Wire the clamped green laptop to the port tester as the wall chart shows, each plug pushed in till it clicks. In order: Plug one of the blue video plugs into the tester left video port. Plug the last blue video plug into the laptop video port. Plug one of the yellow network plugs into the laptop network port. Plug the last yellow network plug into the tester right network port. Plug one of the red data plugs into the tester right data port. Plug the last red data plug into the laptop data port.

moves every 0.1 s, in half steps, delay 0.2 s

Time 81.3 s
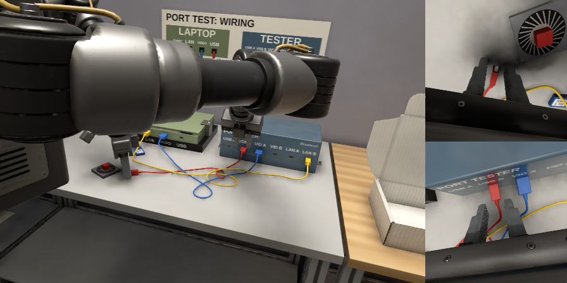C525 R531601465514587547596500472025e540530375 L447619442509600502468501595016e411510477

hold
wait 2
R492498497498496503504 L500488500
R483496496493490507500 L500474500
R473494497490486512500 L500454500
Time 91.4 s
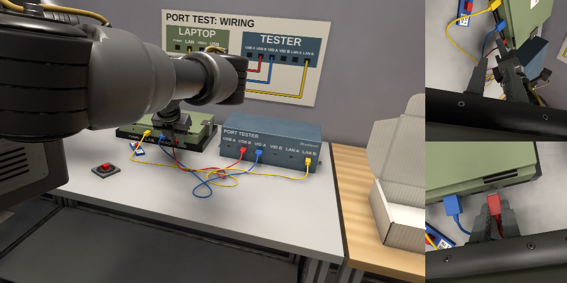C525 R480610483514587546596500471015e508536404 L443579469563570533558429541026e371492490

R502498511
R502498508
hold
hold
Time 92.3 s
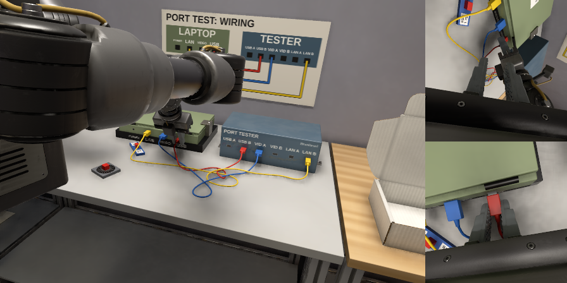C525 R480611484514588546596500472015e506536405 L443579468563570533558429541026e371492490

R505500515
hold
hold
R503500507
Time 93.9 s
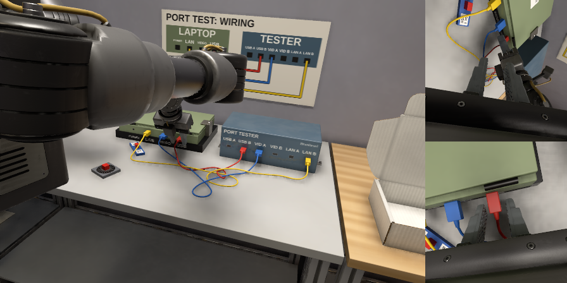C525 R481611484514587547596500472025e508536404 L443579469563570533558429541026e371492490

R497488493
R496476488
R494460477
R491448466
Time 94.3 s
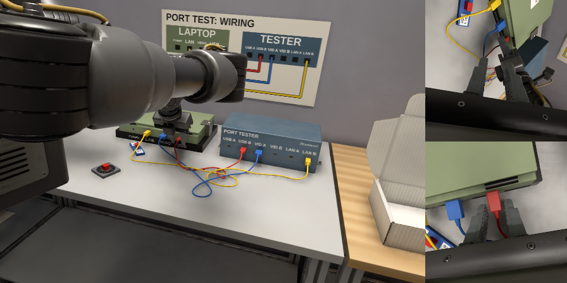C525 R480608483513587547596500472025e508535404 L443579469563570533558429541026e371492490

R487438451e519456493
R481434440500500500534e519430493
R483440439e518416495
R484450447e507414497
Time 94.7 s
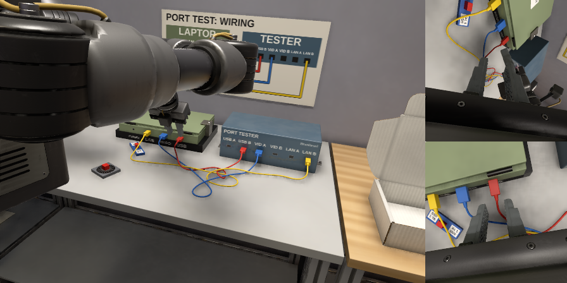C525 R477596474514587548596501472025e513526402 L444579469563571533558429541026e371492490

R488466456497500501500e503432495
R492476468e498458499
R496488483e502480497
R499496494
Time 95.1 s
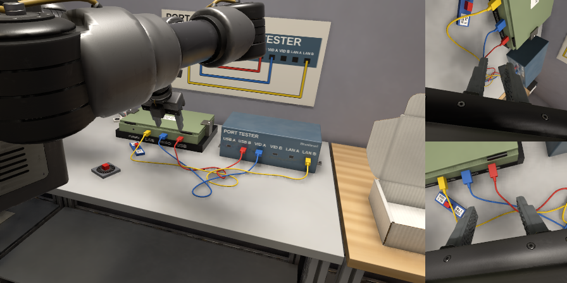C525 R475588465514587547596500472059e514512401 L443579469563570533558429541026e371492490

hold
hold
hold
hold
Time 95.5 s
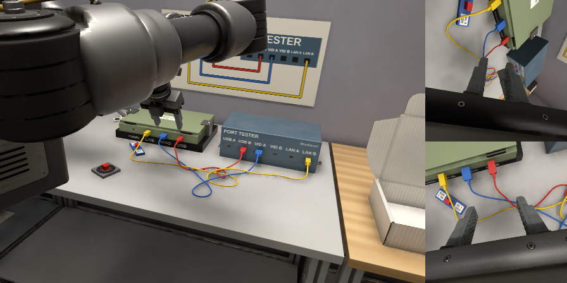C525 R474588464513587547596500472059e514511401 L443579469563570533558429541026e371492490

hold
hold
hold
hold
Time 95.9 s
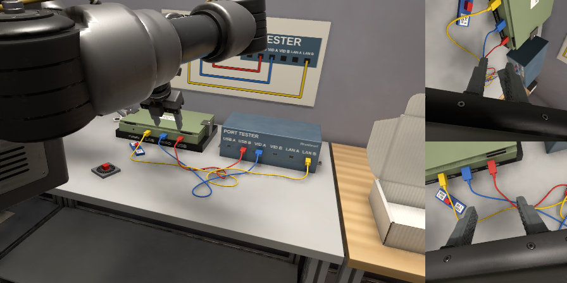C525 R474588464513587547596500472059e514511401 L443579469563570533558429541026e371492490

hold
hold
hold
hold
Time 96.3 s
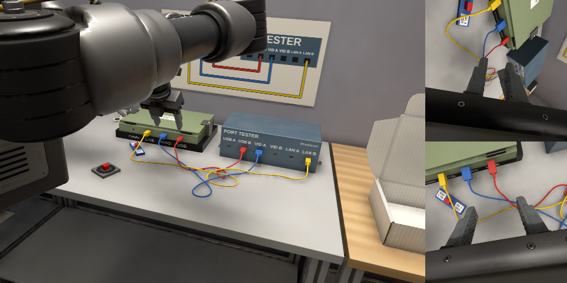C525 R474588464513587547596500472059e514511401 L443579469563570533558429541026e371492490

done
